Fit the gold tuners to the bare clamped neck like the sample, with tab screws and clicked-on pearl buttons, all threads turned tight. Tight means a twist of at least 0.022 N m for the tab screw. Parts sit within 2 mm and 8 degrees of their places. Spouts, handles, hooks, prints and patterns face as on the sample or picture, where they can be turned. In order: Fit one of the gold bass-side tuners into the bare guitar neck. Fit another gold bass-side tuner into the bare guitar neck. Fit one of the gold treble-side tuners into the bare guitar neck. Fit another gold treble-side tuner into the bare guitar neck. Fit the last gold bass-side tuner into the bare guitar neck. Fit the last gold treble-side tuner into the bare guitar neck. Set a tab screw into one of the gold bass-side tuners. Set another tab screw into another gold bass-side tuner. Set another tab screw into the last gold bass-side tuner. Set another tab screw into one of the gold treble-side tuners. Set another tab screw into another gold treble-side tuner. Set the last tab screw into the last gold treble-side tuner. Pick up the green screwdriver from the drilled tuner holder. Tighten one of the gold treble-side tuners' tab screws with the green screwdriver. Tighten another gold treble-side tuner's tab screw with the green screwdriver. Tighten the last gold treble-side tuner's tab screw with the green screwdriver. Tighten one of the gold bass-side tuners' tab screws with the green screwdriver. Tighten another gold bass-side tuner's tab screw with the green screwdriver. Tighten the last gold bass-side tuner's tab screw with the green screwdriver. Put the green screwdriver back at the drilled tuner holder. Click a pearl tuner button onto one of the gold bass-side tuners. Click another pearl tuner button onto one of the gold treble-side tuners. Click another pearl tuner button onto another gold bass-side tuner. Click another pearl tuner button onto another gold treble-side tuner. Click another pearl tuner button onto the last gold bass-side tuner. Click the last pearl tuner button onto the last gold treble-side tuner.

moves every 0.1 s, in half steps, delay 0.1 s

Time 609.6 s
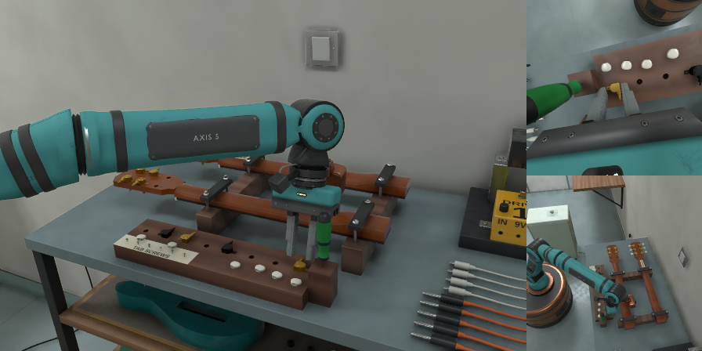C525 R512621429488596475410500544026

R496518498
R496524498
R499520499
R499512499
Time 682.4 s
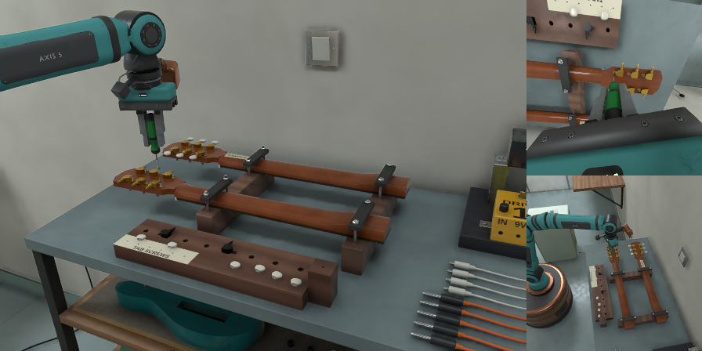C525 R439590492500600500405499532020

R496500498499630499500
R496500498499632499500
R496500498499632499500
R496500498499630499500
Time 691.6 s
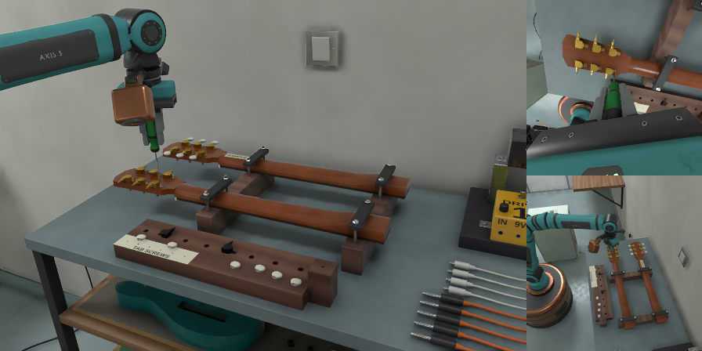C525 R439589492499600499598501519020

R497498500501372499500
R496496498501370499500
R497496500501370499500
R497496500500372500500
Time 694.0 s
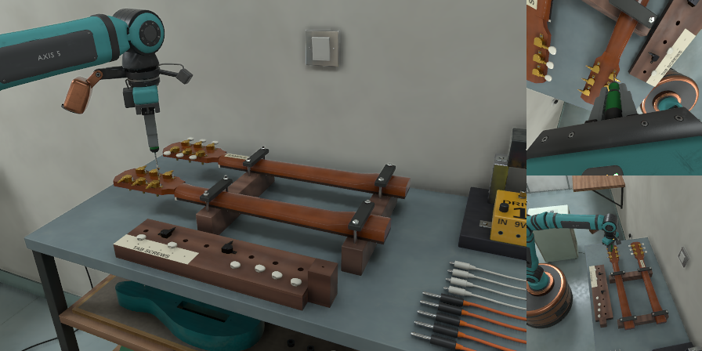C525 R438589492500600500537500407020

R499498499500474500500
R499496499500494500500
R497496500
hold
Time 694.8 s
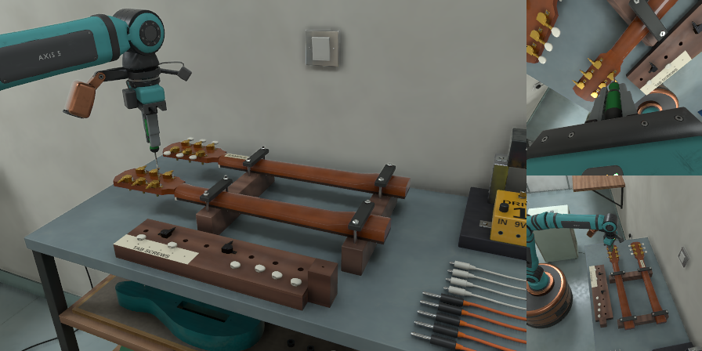C525 R438589492500600500548500412020

R502504496
R500506497
R499506499
hold
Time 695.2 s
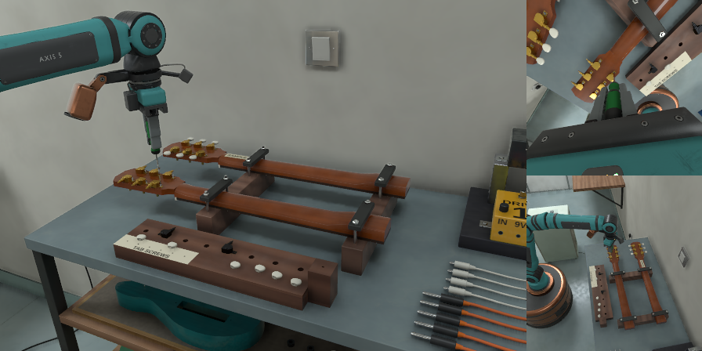C525 R438590492500600500548500412020

hold
hold
R497500500500530500500
R496500501500564500500
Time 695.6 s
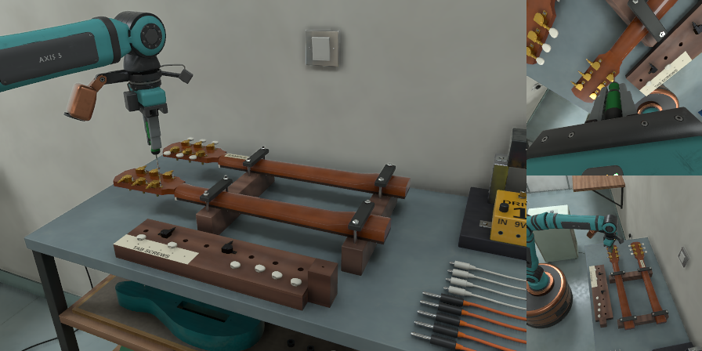C525 R438590492500600500544500410020

R496500501500598500500
R497500500500618500500
R497500500503628500500
R497500500503630500500
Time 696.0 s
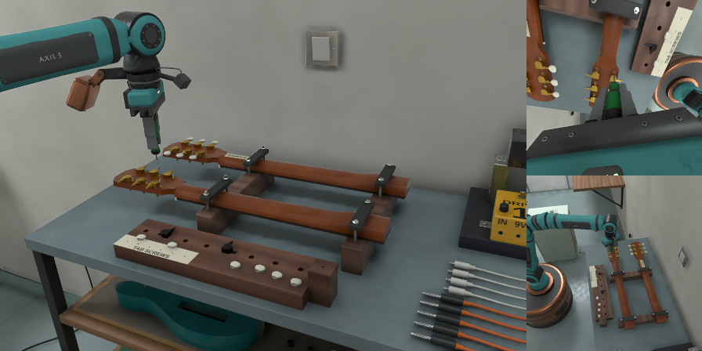C525 R438590492500600500476500403020

R497500500501630499500
R497500500500630500500
R499500499501630499500
R499500499501630499500
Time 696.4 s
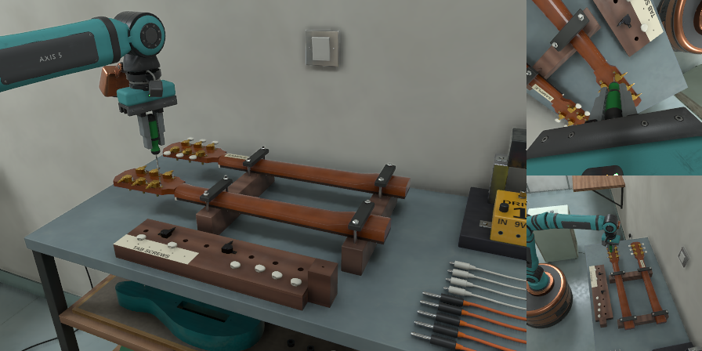C525 R438590492500600500412500452020

R499500499501630499500
R499500499501630499500
R497500497501630499500
R497500497500630497500
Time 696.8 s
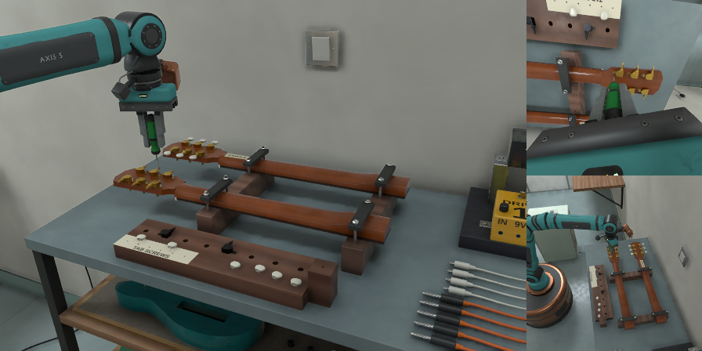C525 R439591492500600500406500533020

R496500498499630499500
R497500500499630499500
R499500499500630500500
R497500497500630500500
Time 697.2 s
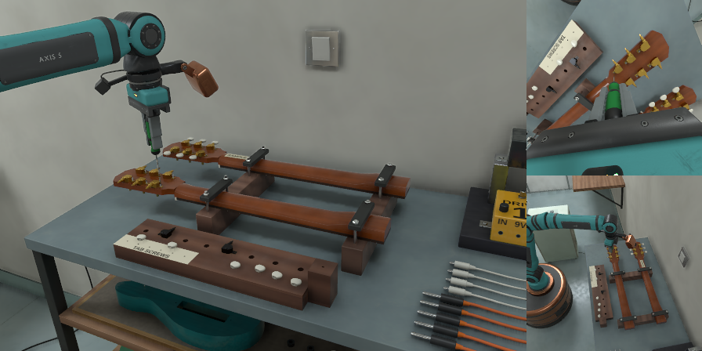C525 R439591492500600500461500592020

R497500497500630500500
R496500498497630500500
R496500498497628500500
R496500498499628501500
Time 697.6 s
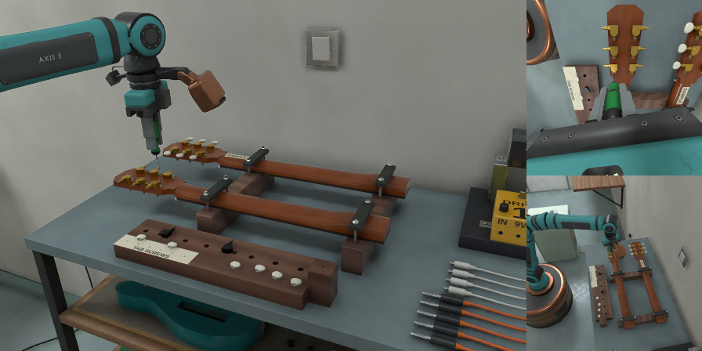C525 R439591492500600500542500591020

R496500498499630501500
R496500498499630501500
R496500498499628501500
R496500498499626501500
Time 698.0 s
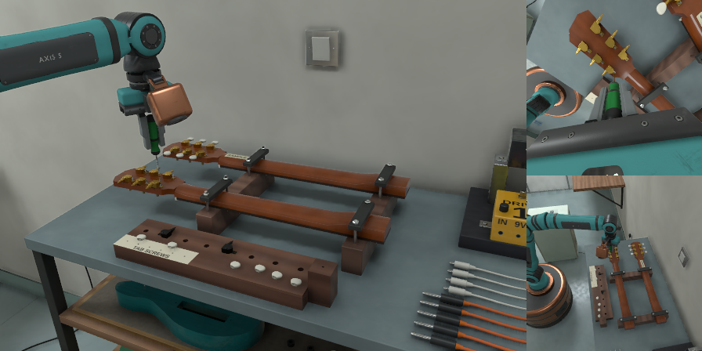C525 R438591492500600500595500530020

R496500498501614501500
R497500500500596503500
R497494500500560503500
R497488500499522501500
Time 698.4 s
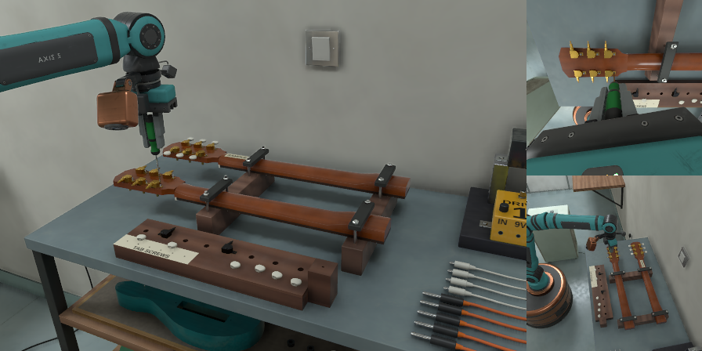C525 R438591492500600500595500469020

R496486498500474500500
R496490498501436499500
R499494499501404499500
R499496499500386500500
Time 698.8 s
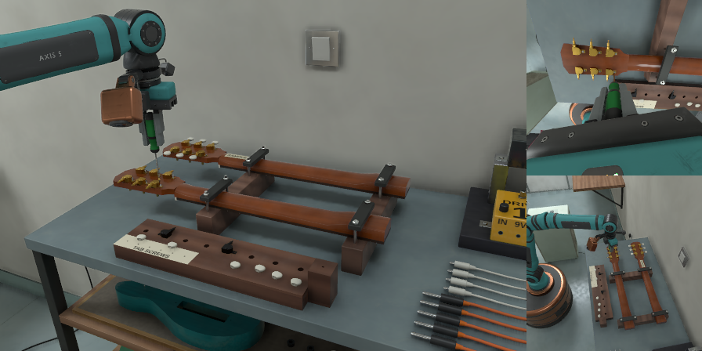C525 R438589492499600500600501500020

R499496499500376500500
R497498500500372500500
R497498500501370499500
R497496500501370499500
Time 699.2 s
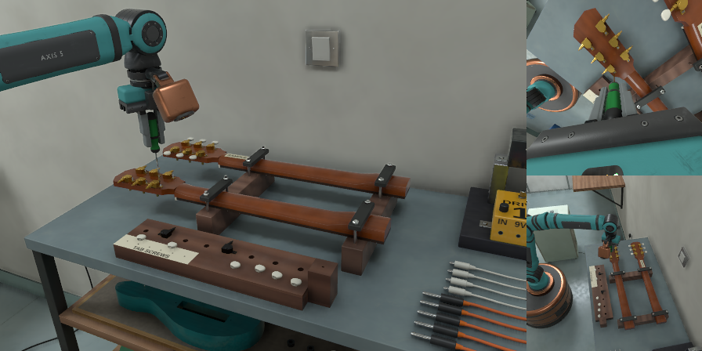C525 R439589492499600499569501573020

R496496498501370499500
R496496498501372499500
R497498500501372499500
R497496500501372499500
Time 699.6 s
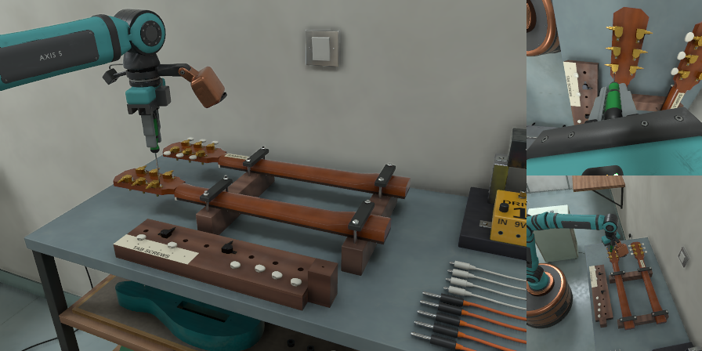C525 R438589492500600499492501600020

R497496500500370500500
R497496500500370500500
R497498500500370500500
R497498500500372500500
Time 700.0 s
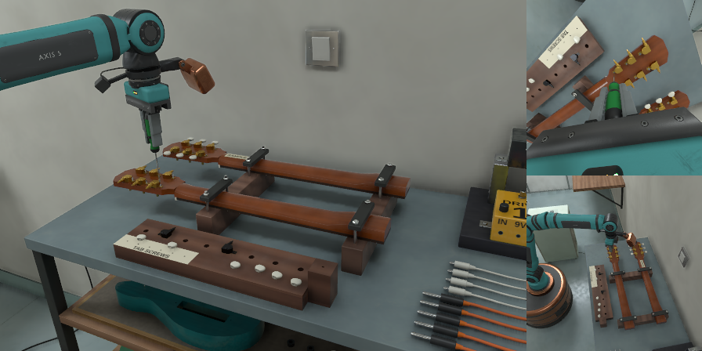C525 R438589492501600499421501561020

R496496498501372501500
R496496498501372501500
R497498497501370501500
R497498500500370500500
